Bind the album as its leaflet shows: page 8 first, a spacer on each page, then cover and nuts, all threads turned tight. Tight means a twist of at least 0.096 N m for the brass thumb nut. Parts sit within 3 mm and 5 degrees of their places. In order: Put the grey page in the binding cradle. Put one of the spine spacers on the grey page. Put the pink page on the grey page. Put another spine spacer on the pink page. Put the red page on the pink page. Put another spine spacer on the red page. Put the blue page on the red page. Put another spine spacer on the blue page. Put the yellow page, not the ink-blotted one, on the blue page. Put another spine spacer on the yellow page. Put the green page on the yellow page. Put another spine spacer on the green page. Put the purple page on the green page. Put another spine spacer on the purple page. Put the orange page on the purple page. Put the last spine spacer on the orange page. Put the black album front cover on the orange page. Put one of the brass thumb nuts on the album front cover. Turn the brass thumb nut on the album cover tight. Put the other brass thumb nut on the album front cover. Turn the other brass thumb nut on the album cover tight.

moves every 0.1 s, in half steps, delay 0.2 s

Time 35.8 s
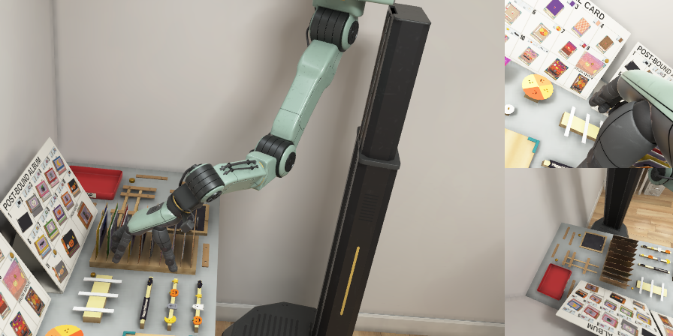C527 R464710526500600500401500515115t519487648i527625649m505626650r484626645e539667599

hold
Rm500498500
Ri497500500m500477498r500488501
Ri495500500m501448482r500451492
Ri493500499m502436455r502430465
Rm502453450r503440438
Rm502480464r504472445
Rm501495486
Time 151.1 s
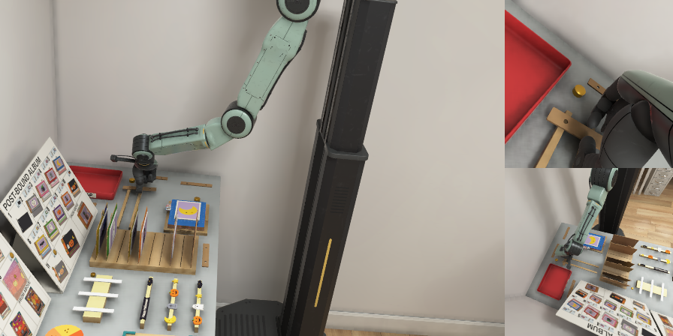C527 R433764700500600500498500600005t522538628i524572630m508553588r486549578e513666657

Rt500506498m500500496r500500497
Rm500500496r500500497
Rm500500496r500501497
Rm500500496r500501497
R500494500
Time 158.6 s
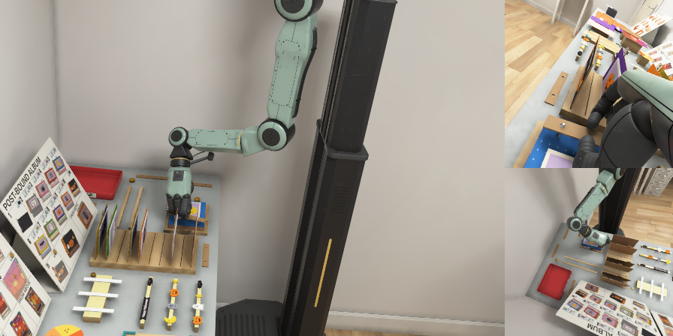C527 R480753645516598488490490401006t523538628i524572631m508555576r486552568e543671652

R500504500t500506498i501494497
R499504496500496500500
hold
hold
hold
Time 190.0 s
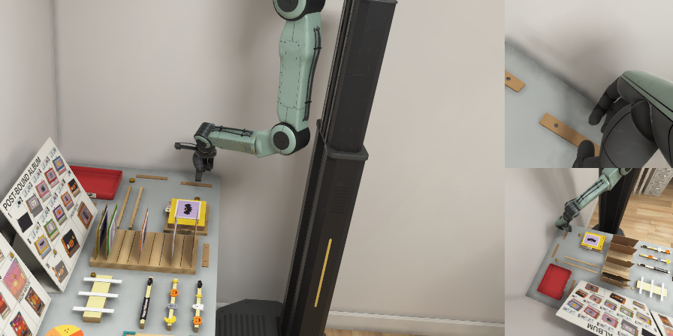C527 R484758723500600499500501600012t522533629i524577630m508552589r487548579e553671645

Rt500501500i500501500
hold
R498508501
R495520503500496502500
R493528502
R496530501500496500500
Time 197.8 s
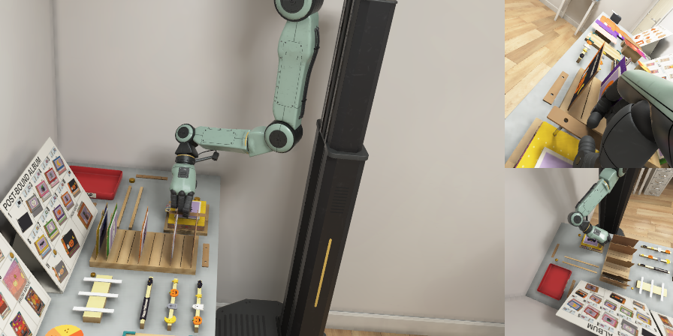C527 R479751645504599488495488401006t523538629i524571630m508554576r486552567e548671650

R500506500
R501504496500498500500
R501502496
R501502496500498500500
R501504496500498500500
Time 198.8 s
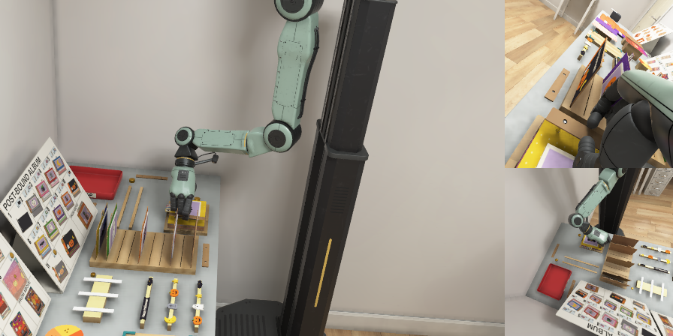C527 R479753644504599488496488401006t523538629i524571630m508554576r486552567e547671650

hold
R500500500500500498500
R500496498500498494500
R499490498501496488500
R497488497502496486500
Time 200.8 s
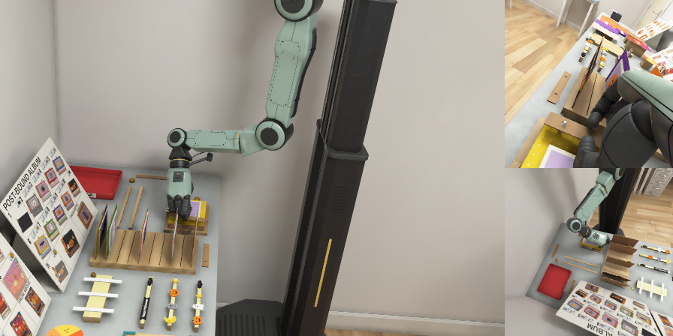C527 R480754644515598488495489401006t523538629i524572631m508554576r486552567e542671652

R500500500
R500504500
R500510500
R500510500
R500510500
R498510500
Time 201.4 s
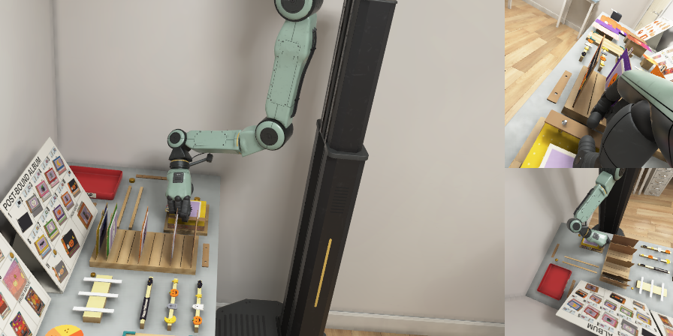C527 R480755644516598488495489401006t523538629i524572631m508554576r486552567e541671653

R498510500
R500506500
hold
hold
hold
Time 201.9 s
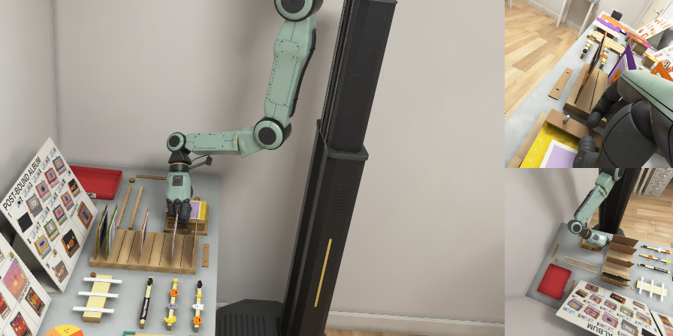C527 R479758644516598488495489401006t523538629i524572631m508554576r486552567e540671653

Rt500503499i501497499
R500502500t501500500i500499500
Rt500499500i500501500
hold
R500484500t500498500i500502500
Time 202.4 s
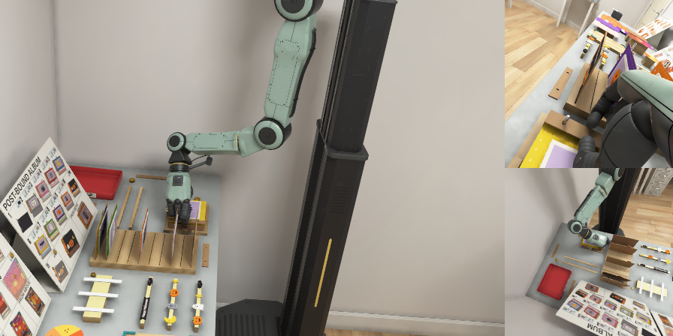C527 R480758644516598488495489401006t523538629i524572631m508554576r486552567e540671653

R499466504t499497500i499504500m500499506r500498505
R493448511500504498500t499499500i499504500m500499507r501497508
R483438518500510492500m500500507r501498509
R459440539496520483500m500500507r500499507
R438448558494532474500m500499506
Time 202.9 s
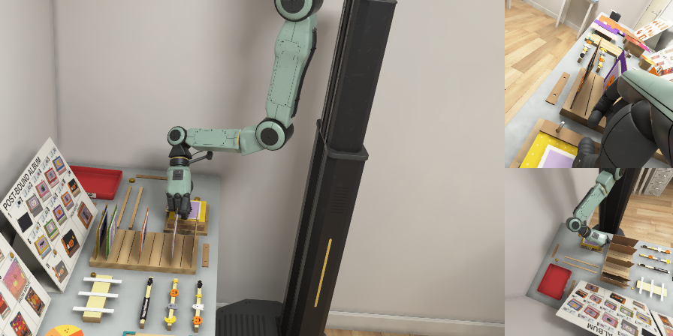C527 R478747646517598488491489401010t522536629i523576631m508553582r487549575e542671652

R435456562495534472500m500499505r500500503
R445464552496530476500
R462472538498522483500
R475480525499514489500
R487490511500508494500
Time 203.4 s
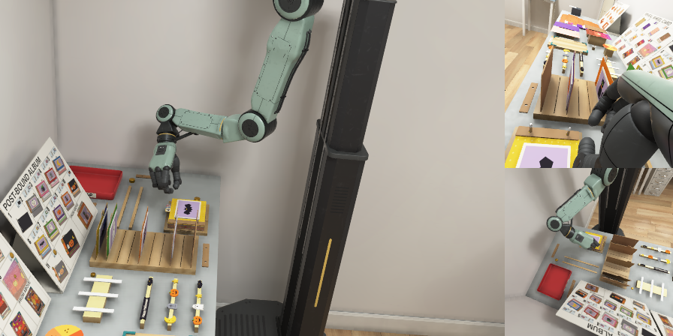C527 R464735660533591476462490408010t522536629i523577631m508552589r487549580e525669662

hold
hold
R500500500
hold
Rt500497504i499505506
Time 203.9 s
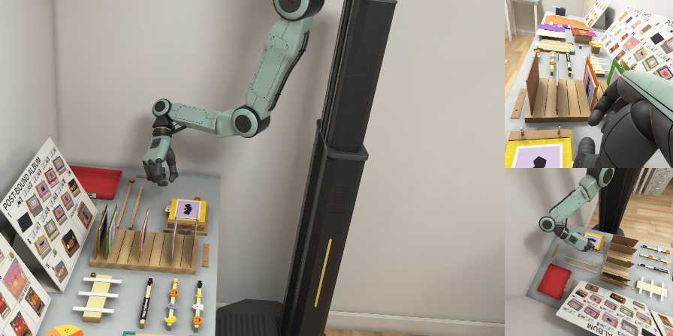C527 R462734662535590475458491410009t522536629i523577631m508552589r487549580e523668664

Rt500485515i497519517
Rt501465520i496537518
Rt498460514i498537510
Rt498470504i500527500
Rt497484498
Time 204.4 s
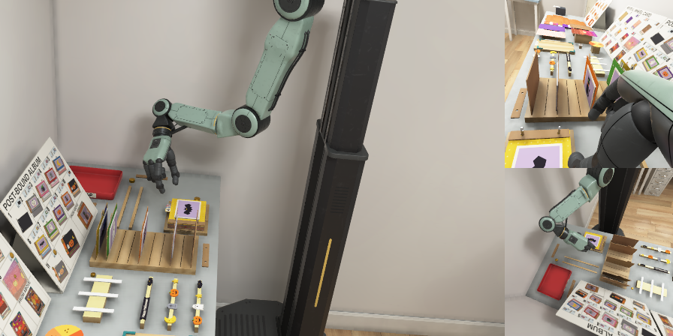C527 R462734662535590475459491409068t522498650i519618650m508553589r487549580e523668664

Rt498493498
Rt499496499
Rt500503501i500495502
R497500497500502500500t500507501i499490502
R491500496497508495500t500511501i499487501
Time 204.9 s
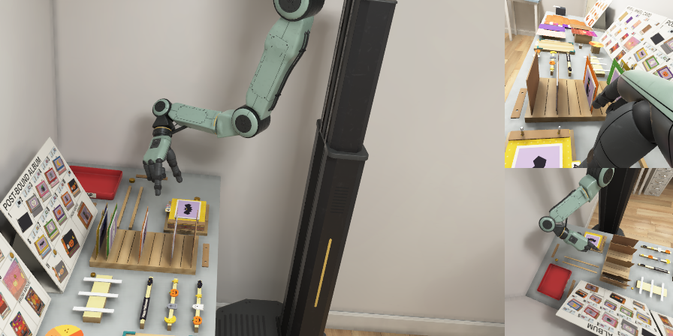C527 R462734662535590475459491409081t519488648i520624649m508553589r487549580e523668664

R485500492496512491500t500511500i500488500
R480502489494516490500t500510500i500490500
R473502485491522487500t500510500i500491500
R469502484489526485500t500510500i500490500
R470500482489526485500t500510500i500489500
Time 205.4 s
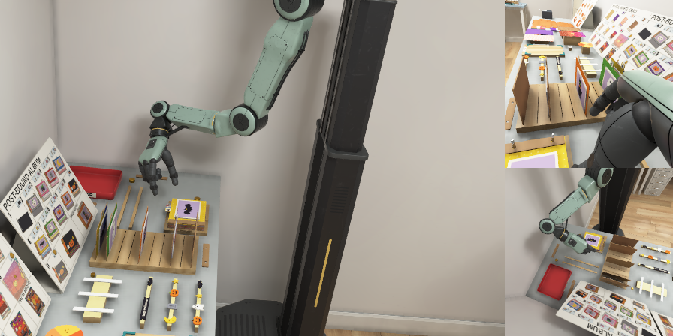C527 R457734659538586466446491416055t519505649i519605650m508553589r487549580e520667665

R470502482489526485500t500510500i500489500
R468502481487528484500t500509500i500489500
R468502481487528484500t500509500i500489500
R470504482487528486500t500509500i501489500
R471502482485528488500t500510500i501489500
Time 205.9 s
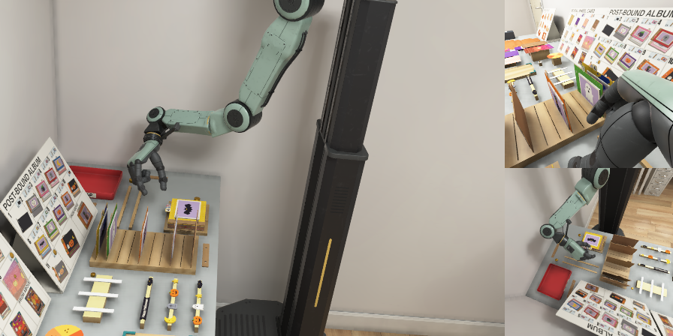C527 R447734652540573444424493436030t519521649i519586650m508552589r487549580e515666667

R473502483484528490500t500510500i501489500
R473504483484528490500t500511500i500494500
R473504483482528489500t500511500i501494500
R473502483482528491500t500502499i500497499
R473504483482528491500t501508497i502488497m500500499r500500498
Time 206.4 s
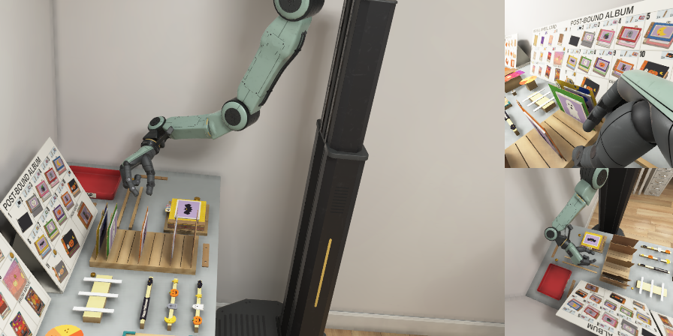C527 R439734646530558424409494459007t519536649i521574650m508552589r487549580e514665668

R474504481481528493500t500502500i500498500m500500501r500499500
R472504479483528494500
R472504479483528494500t499500501m500500501r500500501
R476504481483524496500t500503499i500497499m500500499
R479504484486520498500t501512496i502488496m500500496r500501497
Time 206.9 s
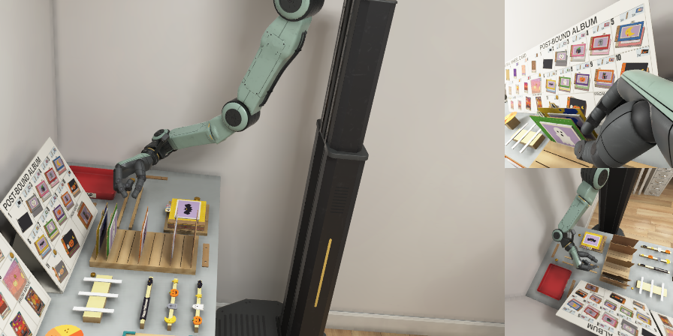C527 R431734641514543411402496483003t519539649i521570650m508552590r487548580e515666667

R483502487490516499500t500502500i500501500m499500500r500500501
R488502489492512498500t500502500i500499500m499500500r500499500
R493500494496508499500t500504499i500497499m500500498r500500498
Rt500497501i499504501m500500499r500500499
R500500500m500500502r500500501
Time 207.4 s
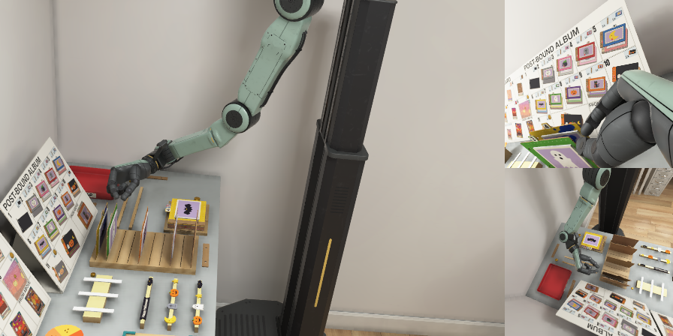C527 R426734637502534406400496497000t520546647i522564648m508553587r487548578e515666665

Rt500495502m500500502
Rm500500502
R501510490499500498500
R500520477
R499524471500500498500
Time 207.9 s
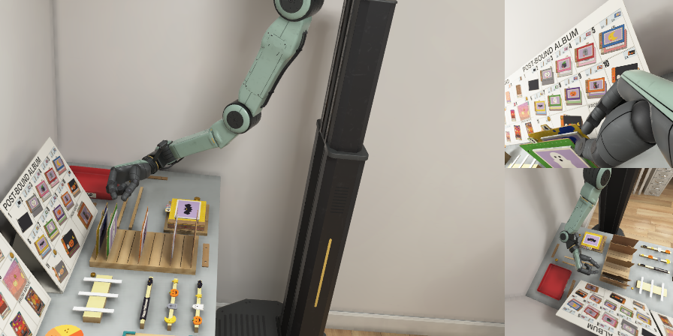C527 R427736636502534406400497497001t520541649i521570650m508553590r487548579e515666665

R497522470
R499518473
R500510475
R502508478
R502508478
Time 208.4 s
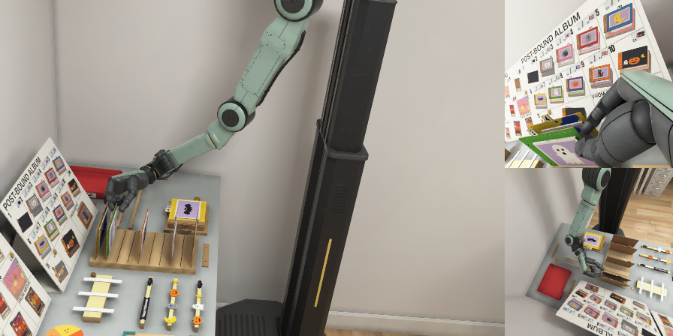C527 R426741629502534406400498497001t520541649i521570650m508553590r487548579e511665664

R502506486
hold
hold
Rt500502500
Rt500505500i500497500
Rt500506500i501496500
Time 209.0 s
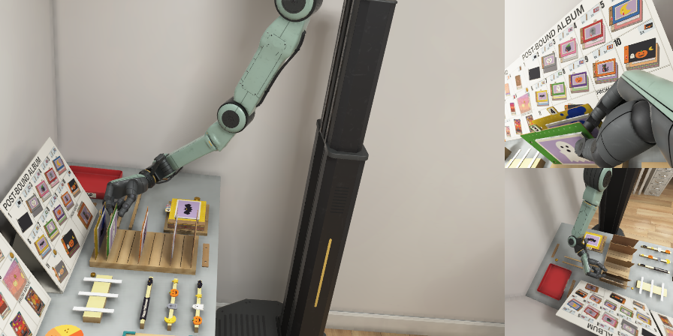C527 R426742626502534406400498497001t520541649i521570650m508553590r487548579e511665663

Rt500506500i501496500
Rt500505500i501495500
Rt501507498i501493498m500500499
Rt502517493i503482493m500500496r500501497
Rt503528487i505473487r500500496
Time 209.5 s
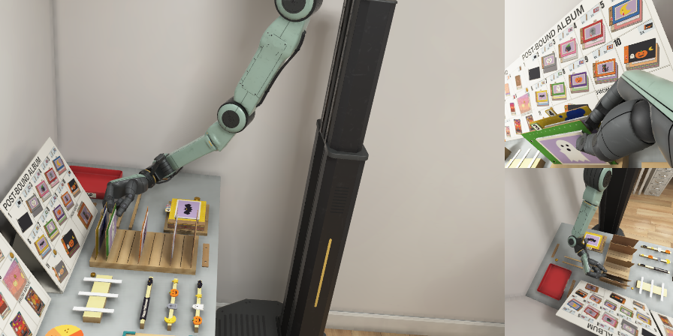C527 R426742626502534406400498497000t520547649i522566650m508553589r487548579e511665663

Rt503529486i505473486m500500496
Rt503530486i505472486m500500496r500500497
Rt503530487r500500497
R500488500m501500496r500500497
R500472500m501500496r500501497
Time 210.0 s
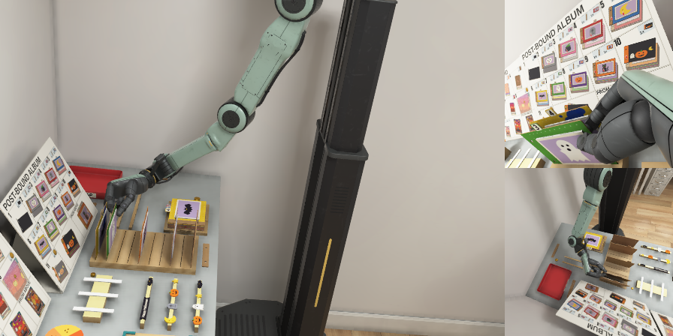C527 R427742626502534406400498497000t520548648i522565650m508553583r487548574e511665663

R500462508499504496500r500501497
R501458519499510489500m500500496r500501497
R502460523499514487500
R504458534498514485500t506529487m500501497r500501498
R510454552499516481500
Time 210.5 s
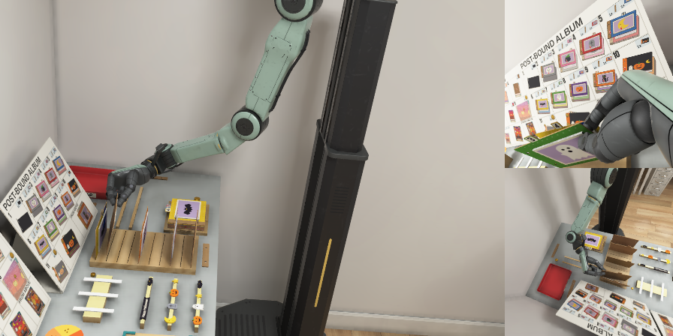C527 R426732629498534406400505504000t518549648i523565650m508553578r487549570e526669658

R516454568500516477500
R526468585500510477500r500502499
R534482601500504477500
R538490609501500473500
R546496604502500468500
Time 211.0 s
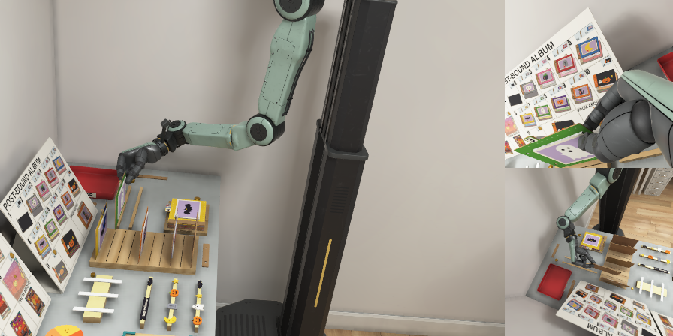C527 R432722650494535407405525516000t518549648i523565650m509554576r487552568e534671657

R556506588502500459500
R565514568504500452500
R569520546506498446500
R569524530504498443500
R566528523504500443500
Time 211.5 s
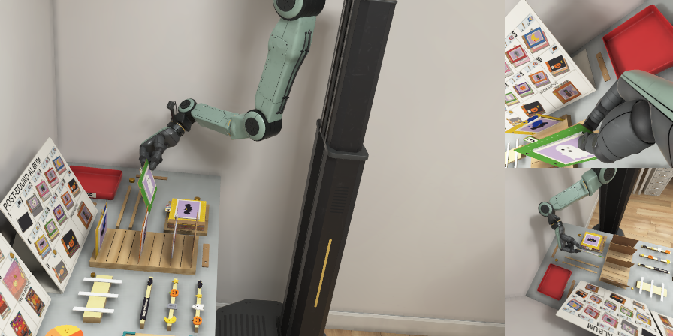C527 R449725672507538408423561519000t518549648i523565650m509554576r487552568e532670663

R567528521504500443500t507529487
R565528521504498443500
R559530519504498443500
R544532513504500443500
R525534508506500446500
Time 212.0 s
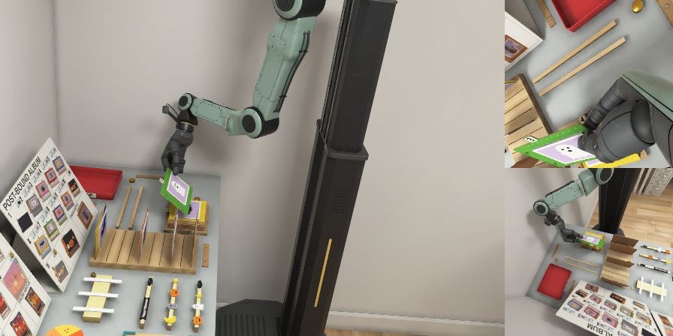C527 R468732678524532408466591523000t518549648i523565650m509554576r487552568e529669667

R510536502505498448500
R500534500504498452500
R498526500504498462500
R498518500503500474500t508529487i505473487
R500510498503500486500
